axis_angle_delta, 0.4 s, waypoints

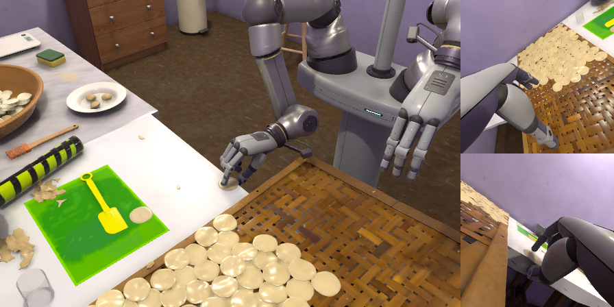R 618 -33 4, 66 -14 -74, 72 -16 67, 13, tips 17 26 137, 25 75 138, 5 37 98, -11 31 88. L 531 329 247, 0 0 -100, -100 -7 0, 106, tips 17 12 136, 28 -115 137, 5 -116 138, -18 -116 134. Camera 1158 532 710, -54 -56 -62, -71 71 -2

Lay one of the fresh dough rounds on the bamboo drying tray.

right position: -0.6 0.1 0.3; gripper: 1.3; thumb: 0.0 0.1 0.0; index: 0.1 0.0 0.0; middle: 0.0 0.0 0.0; ring: 0.0 0.0 0.0
